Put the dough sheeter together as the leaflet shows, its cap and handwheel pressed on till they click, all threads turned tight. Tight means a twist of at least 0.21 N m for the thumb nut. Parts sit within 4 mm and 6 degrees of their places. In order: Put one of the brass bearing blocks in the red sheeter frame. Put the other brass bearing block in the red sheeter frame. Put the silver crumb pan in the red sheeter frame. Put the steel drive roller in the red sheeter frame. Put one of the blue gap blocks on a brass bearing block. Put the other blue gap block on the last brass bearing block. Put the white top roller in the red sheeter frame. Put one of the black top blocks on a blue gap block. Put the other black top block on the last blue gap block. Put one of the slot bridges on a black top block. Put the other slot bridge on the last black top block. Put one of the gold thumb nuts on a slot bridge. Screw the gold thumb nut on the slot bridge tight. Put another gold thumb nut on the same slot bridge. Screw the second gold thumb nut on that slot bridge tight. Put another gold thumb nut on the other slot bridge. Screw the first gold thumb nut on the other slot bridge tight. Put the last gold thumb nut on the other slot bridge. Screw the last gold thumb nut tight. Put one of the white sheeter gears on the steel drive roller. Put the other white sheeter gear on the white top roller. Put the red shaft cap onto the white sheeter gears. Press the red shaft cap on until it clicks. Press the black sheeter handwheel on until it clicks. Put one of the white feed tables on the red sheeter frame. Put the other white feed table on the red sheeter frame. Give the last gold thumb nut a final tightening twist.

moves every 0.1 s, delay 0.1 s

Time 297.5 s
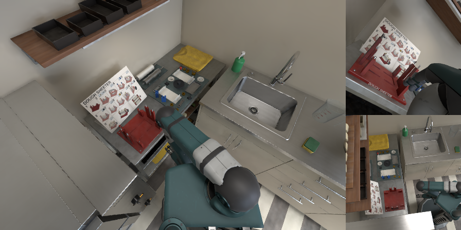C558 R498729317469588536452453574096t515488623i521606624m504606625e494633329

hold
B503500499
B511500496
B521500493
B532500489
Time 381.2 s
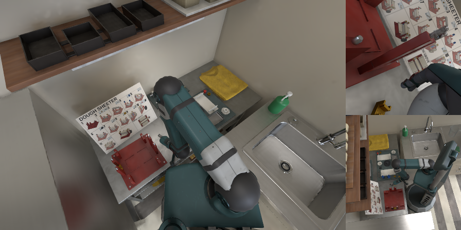C558 R492727338509596527422489562093t515492624i523597627m506603625e497595331

R508500499494522519500t500510500i500495498m500488500
R509501500494521520500t500505500i500499499m500495500
R509501500494521520500t500506500i500495500m500495500
R509501499494520520500t500505500i500494500m500495500
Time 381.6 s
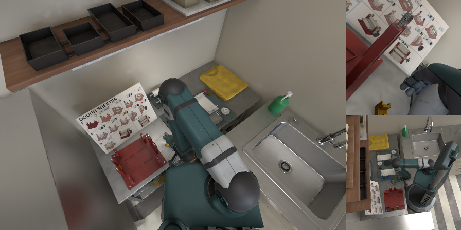C558 R494727337488597519451478585073t515503624i524591625m506590625e500601335

R509501499495520521500t500505500i500494500m500495500
R509501499495520522500t500505500i500495500m500495500
R509501498495519522500t500505500i500495500m500495500
R509502498495518522500t500505500i500495500m500495500
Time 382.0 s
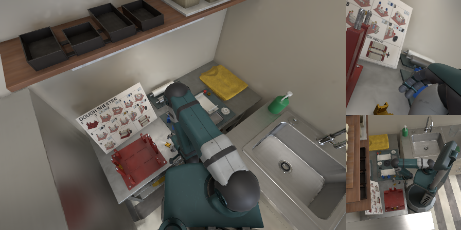C558 R497727337463591518487476596061t515508624i524584625m506584625e504609338

R509503498495518523500t500510500i500495500m500495500
R509502498495517523500t500504500i500495500m500495500
R509502497495517524500t500504500i500495500m500495500
R508503497495516524500t500503500i500495500m500495500
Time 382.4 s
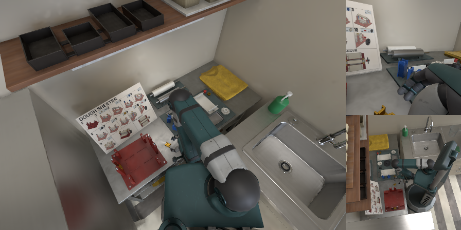C558 R500727336440576525521485597047t515517624i524578625m506578625e508620340

R507503498495515523500t500504500i500495500m500495500
R505502499497509514500t500504500
R502500500499503505500t500501500i500499500m500499500
R501500500t500505499i500497499m500497499
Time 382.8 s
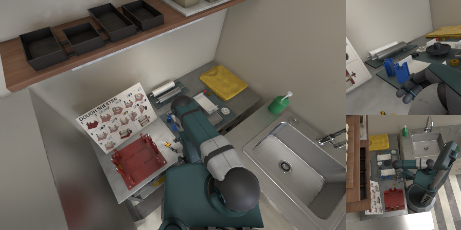C558 R502728335425557534542501591037t515520624i524572625m506572625e510629339

Rt500501500i500499500m500499500
R499502500t500505499i500498500m500497499
R494510503500498500500t500500501i500501501m500501501
R490519506500497500500
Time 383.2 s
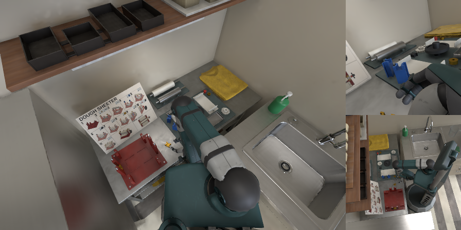C558 R502728336424556534542502591032t515523624i524570625m506570625e510630339

R489521506500497500500i500501500
R490518505500497500500t500499500m500501500
R493513504
R495509503
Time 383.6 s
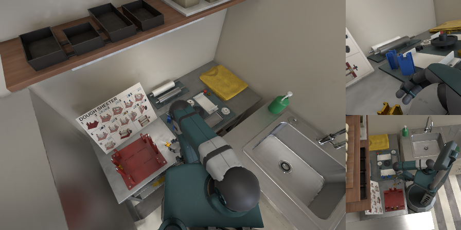C558 R497736338423556531538501592034t515523625i524571625m506571626e508634337

R497504502500499500500
hold
hold
Rt500506500i500495500m500495500
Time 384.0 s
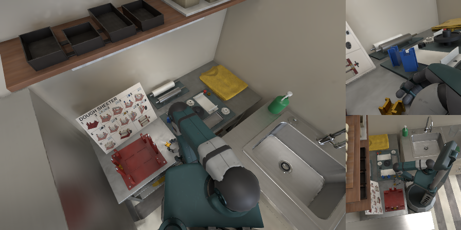C558 R496739339423556530537501593034t515522625i524571625m506571625e507636336

hold
Rt500506500i500495500m500495500
Rt500505500i500495500m500495500
Rt500505500i500495500m500495500
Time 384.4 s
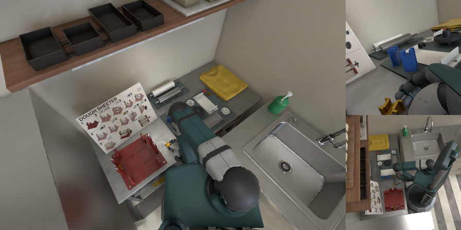C558 R496739339423556530537501593023t515528625i524566625m506566626e507636336

Rt500501500i500499500m500499500
Rt500505498i500499499m500498498
Rt501509497i499497499m500497498
Rt501510497i499496499m500496498
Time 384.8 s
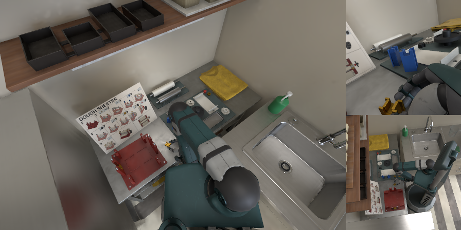C558 R496739339423556530537501593020t515529625i524564625m506565625e507636336

hold
Rm500495499
hold
hold
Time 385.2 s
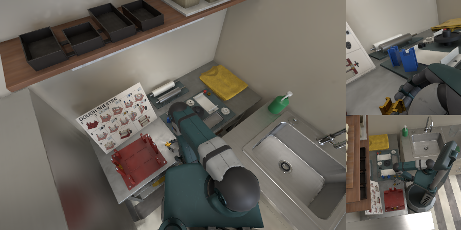C558 R496739339423556530537501593019t515530624i524564625m506564625e507636336

R501493500
R500484501
R495471509
R489461519500499500500
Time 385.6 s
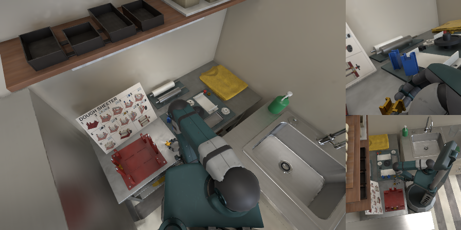C558 R495734339423556530537501593019t515530624i524564625m506564626e507633337

R483462528
R479466535500499500500
R478469538501499500500
R478470538
